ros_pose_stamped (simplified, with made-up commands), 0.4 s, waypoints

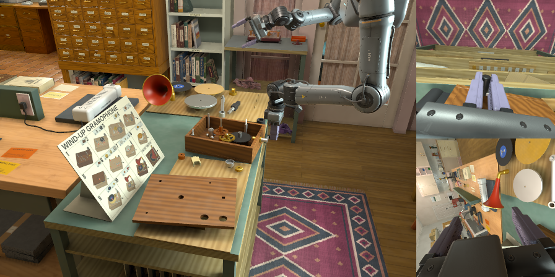R 505 -258 390, 88 -2 -47, -47 -7 -88, 94. L 287 93 64, -2 -1 -100, 12 99 -1, 15. Base. Camera 239 1460 798, 21 -85 -49, -97 -24 -1
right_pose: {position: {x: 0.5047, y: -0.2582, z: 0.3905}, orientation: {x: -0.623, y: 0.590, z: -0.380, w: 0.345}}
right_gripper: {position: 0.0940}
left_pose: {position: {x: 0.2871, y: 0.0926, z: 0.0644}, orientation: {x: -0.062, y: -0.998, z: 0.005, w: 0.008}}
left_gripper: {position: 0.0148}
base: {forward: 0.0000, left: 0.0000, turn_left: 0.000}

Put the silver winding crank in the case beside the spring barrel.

right_pose: {position: {x: 0.5052, y: -0.2584, z: 0.3908}, orientation: {x: -0.623, y: 0.590, z: -0.381, w: 0.345}}
left_pose: {position: {x: 0.2882, y: 0.0919, z: 0.0644}, orientation: {x: -0.066, y: -0.998, z: 0.007, w: 0.007}}
left_gripper: {position: 0.0138}
base: {forward: 0.0001, left: 0.0000, turn_left: 0.000}
